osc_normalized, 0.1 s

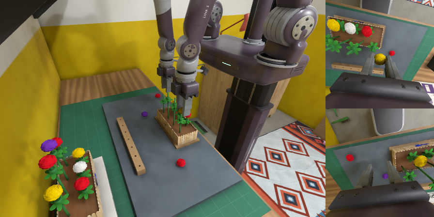R 281 -176 152, 0 2 -100, 1 100 2, 41. L 351 98 207, 0 1 -100, 2 100 1, 32. Base. Camera 643 525 564, -36 -74 -57, -90 44 0

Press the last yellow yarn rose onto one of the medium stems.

[-0.010, -0.139, -0.051, 0.000, 0.000, 0.000, 0.13, -0.006, -0.049, 0.022, 0.000, 0.000, 0.000, 0.99, 0.000, 0.000, 0.000]
